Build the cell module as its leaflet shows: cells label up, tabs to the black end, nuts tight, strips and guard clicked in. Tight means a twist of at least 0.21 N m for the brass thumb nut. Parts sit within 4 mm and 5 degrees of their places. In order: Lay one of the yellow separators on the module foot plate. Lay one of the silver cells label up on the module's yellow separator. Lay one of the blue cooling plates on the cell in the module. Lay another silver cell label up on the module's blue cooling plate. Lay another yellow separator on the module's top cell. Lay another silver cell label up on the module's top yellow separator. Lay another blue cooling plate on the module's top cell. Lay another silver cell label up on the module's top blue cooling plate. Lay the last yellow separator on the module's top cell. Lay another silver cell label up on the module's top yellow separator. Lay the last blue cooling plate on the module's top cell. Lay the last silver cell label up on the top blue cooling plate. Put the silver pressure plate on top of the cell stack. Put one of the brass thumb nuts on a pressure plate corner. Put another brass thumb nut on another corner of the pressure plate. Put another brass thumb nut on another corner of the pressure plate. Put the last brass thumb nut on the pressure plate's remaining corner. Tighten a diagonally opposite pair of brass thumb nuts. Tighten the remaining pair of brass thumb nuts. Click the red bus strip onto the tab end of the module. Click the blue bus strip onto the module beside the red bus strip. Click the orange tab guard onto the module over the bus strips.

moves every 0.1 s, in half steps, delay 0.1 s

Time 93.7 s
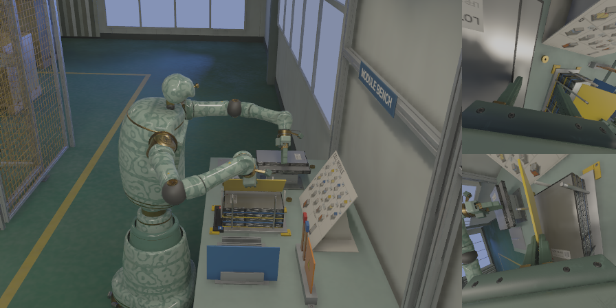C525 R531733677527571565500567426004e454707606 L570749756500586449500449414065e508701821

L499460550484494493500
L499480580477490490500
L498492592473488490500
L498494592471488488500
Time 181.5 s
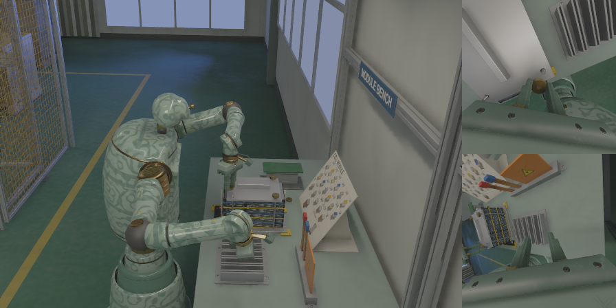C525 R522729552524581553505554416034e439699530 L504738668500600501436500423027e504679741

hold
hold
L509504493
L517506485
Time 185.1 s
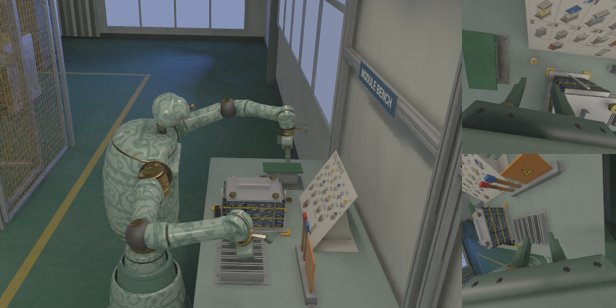C525 R522729552524581553505554416034e439699530 L573735727511599498490499400050e500682758

L513586511500492496500
L506588504500494496500
L504588502500496498500
L504588502502496498500
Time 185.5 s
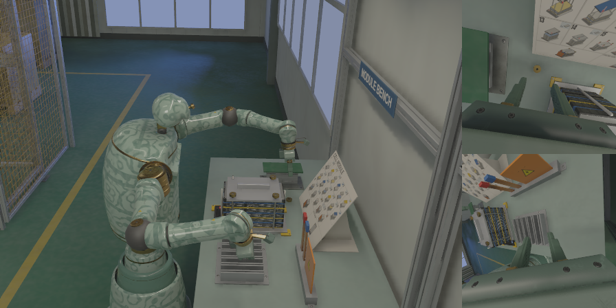C525 R522729552524581553505554416034e439699530 L575754729513599499495500400050e502693759

L504590502502494498500
L504588504500494498500
L502582504
L500572502500498498500
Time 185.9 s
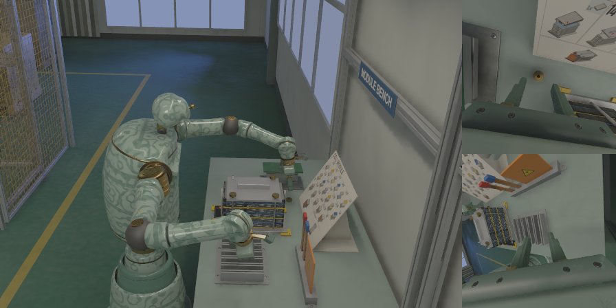C525 R522729552524581553505554416034e439699530 L576774730513599500499500400050e503704757

L500564500
L500558500
L500540500
L500516500
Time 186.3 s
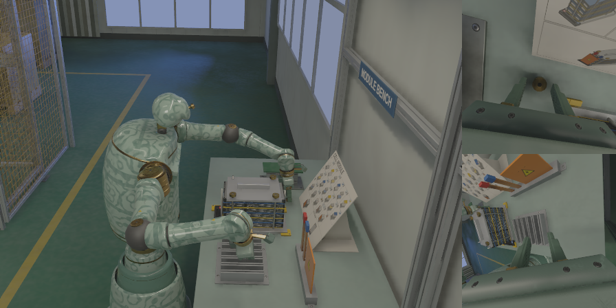C525 R522729552524581553505554416034e439699530 L576787730514599500499500400050e503712754

hold
hold
L498498500500500500460
L500500500500500500460
L500500500500500500460
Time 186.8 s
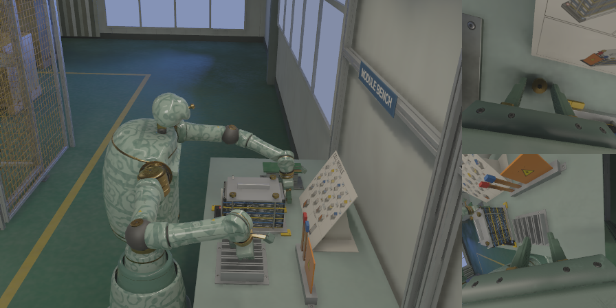C525 R522729552524581553505554416034e439699530 L576787730514599500499500400033e503712754

L498498500500500500490
L498484500500500500490
L500460500500500500490
L492432499500502500500
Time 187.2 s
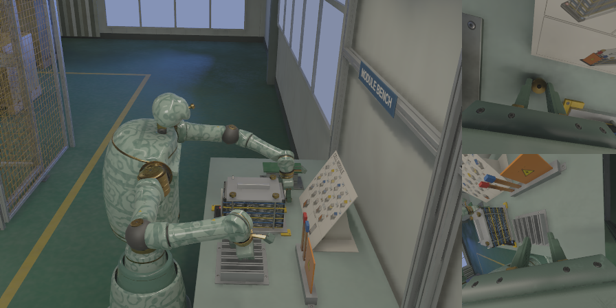C525 R522729552524581553505554416034e439699530 L576785730514599500499501400029e503710755

L478412495500508500500
L464402492500512500500
L451402489500514502500
L445404484498514502500
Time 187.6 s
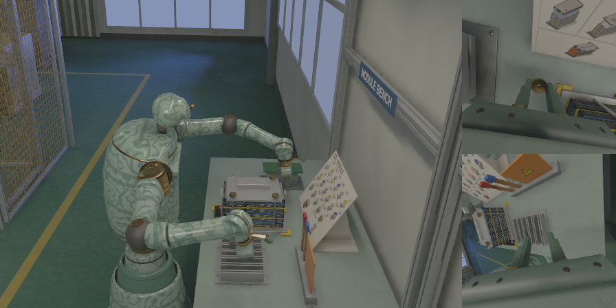C525 R522729552524581554505554416034e439699530 L571765728515599500493501400029e499697765

L443404482498514502500
L439406482500516502500
L435412482500514502500
L429430479500512502500
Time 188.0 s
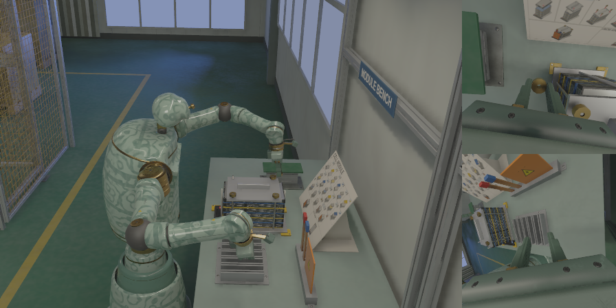C525 R522729552524581554505554416034e439699530 L558745725515599498482500402029e493685773

L423456477500510502500
L419478477500506502500
L417492477500504502500
L419498477500504502500
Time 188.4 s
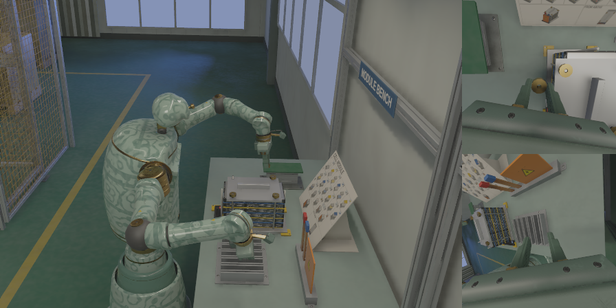C525 R522729552524581554505554416034e439699530 L542737720515599497476501403029e487681779

L419502477500504504500
L419502477500504502500
L417502475500504502500
L417500475500504502500
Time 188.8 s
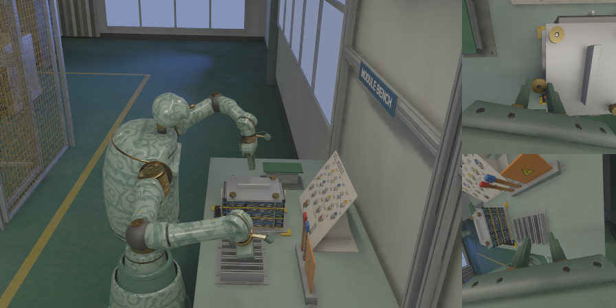C525 R522729552524581553505554416034e439699530 L524737714514599497473501404029e485681782

L419500477
L423502479500502502500
L429502479500504502500
L449500485
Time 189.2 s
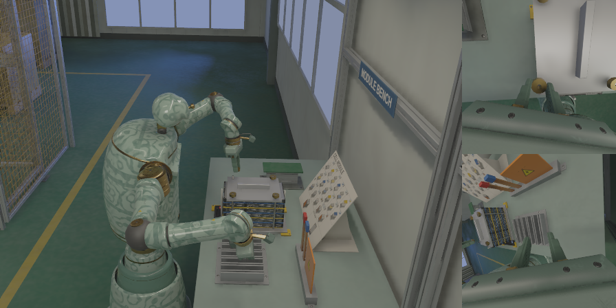C525 R522729552524581553505554416034e439699530 L507737709514599496471501404029e485681782

L476500492
hold
hold
hold
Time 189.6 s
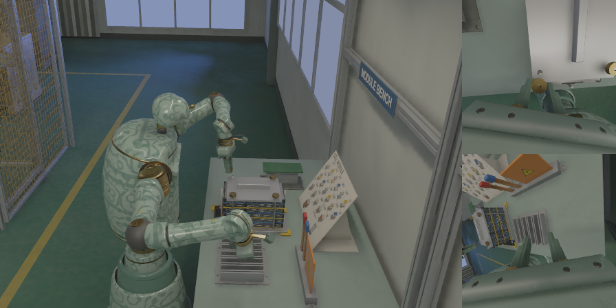C525 R522729552524581553505554416034e439699530 L503737708513599496470500405029e485681781

L512504495498500500500
L523510491496500502500
L520510493
L510508497
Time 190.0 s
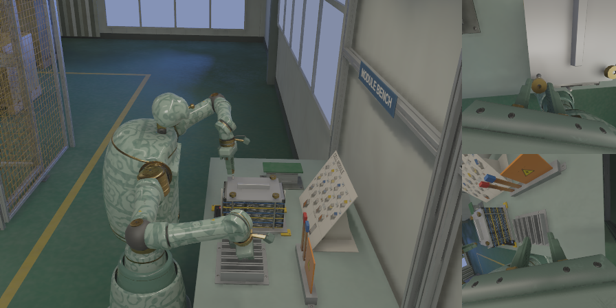C525 R522729552524581553505554416034e439699530 L506739706512599495470498405029e486682781

L502508498
L500510500
L500512500
L498512502
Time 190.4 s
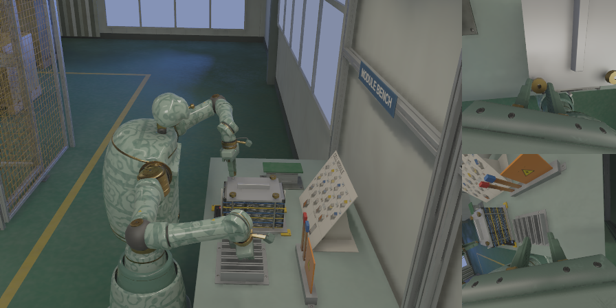C525 R522729552524581553505554416034e439699530 L507741706512599494470498405029e487684780

L498512502
L498512500
hold
L498502500
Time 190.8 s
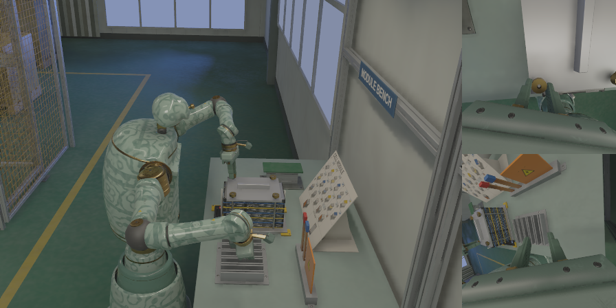C525 R522729552524581553505554416034e439699530 L507744706513599494470498405029e487685781

hold
hold
R503500522496482500510 L498502500500500500516
R507502549492460499500 L498498500
R511506571490442499500 L500476500498496502500
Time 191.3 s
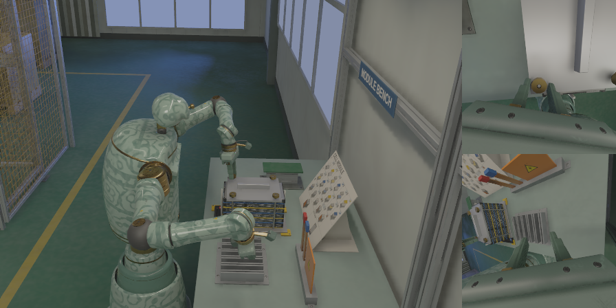C525 R523729557516583554518551416044e443699531 L507744706513599495470499405045e487685781

R515506585486430499500 L500454500498486502500
R516506591484422499500 L500462502502456502500
R516506591486422499500 L498484504502426504500
R518508591486422497500 L500496502500410506500e513496483
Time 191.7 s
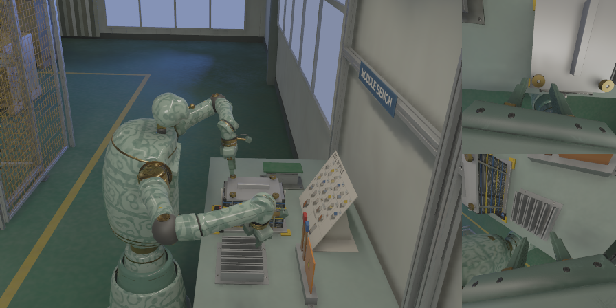C525 R526731576488588545563542434044e464696536 L507737707512599499502498400045e488682779

R518506589486422493500e593478544 L498498502500404506500
R520504590489420489500e589470552 L496498502500400506500
R522504588491420489500 L498498500498400506500
R524506588491420487500 L498500500496400504500
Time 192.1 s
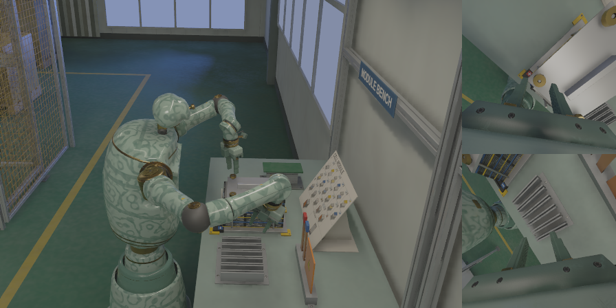C525 R531732596472593524592533480044e484690547 L506737707506600505570499429045e491683776

R526506588493422488500 L498502500496400504500
R526504588497422486500 L498502498496400504500
R528506588499422484500 L498502498494402502500
R528506588501422484500 L500502498494406500500
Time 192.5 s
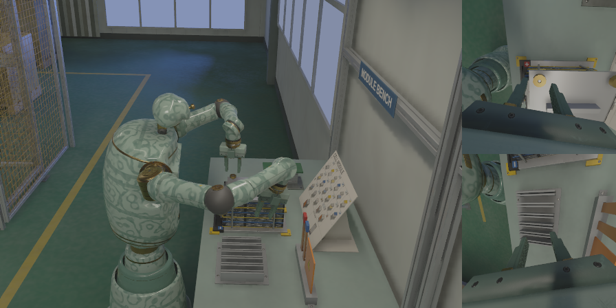C525 R537734616474596503590523536044e499685564 L506737706500600503600500497045e492688775

R530504592501422484500 L500502498494412500500
R532504592503422484500 L500502498496428500500
R532506592507422486500 L498502498496450500500
R530506594511422487500 L498500498498474500500
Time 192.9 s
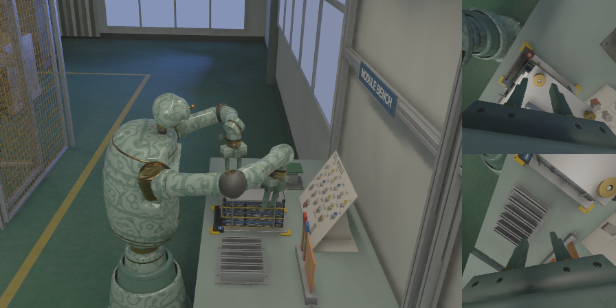C525 R543735636486599493555514582044e507681583 L507738706500600500587500549045e492693776

R530506596511422489500
R530504596513422489500
R528504592513426491500
R525504576510438493500
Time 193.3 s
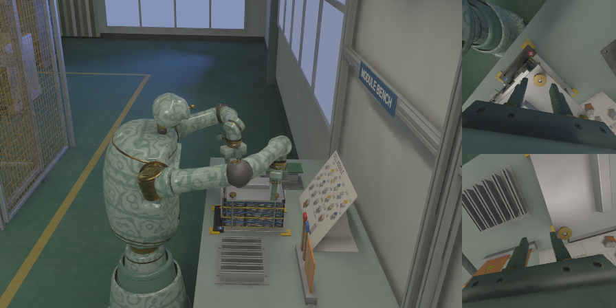C525 R549737658497600496500504600044e511681600 L507738706500600500585500553045e492693776

R518502557510454493500
R510500531506474494500
hold
R500500500502500500500
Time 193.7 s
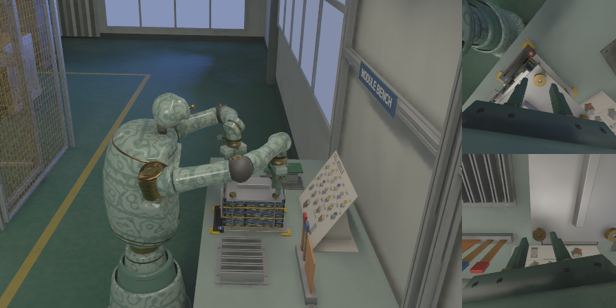C525 R552737665500600499477501597044e512682606 L507738706500600500585500552045e492693776

hold
L500502502
R498512498 L500514502
R500528500 L498526502
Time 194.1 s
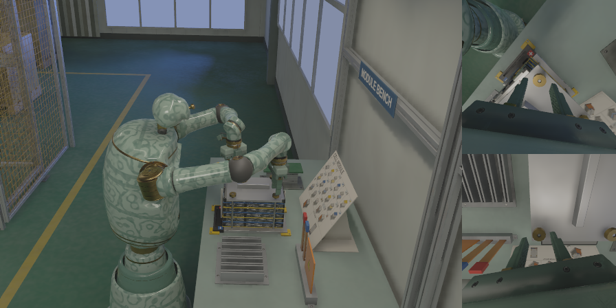C525 R552738665500600500477500597044e512682605 L507739706500600500585500552045e492694776

R500536500 L498532502
R500532500 L500532502
R498518500 L500518500
R498504500
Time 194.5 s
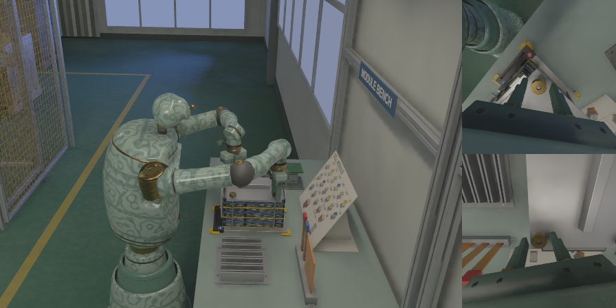C525 R552745666500600500478500597044e513686605 L507745706500600500585500552045e492698777

hold
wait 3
R500498498
hold
hold
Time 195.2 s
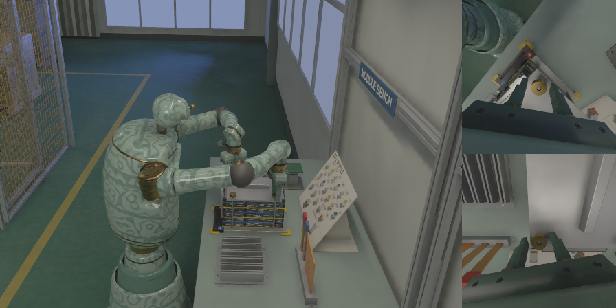C525 R552745665500600500478500597044e513686605 L507745706500600500585500552045e492698777

hold
R498500500500550500460e502512498 L498500500500548500460
R498500500500600500460 L498500500500598500460
R500500498500616498470 L498498500500616500460
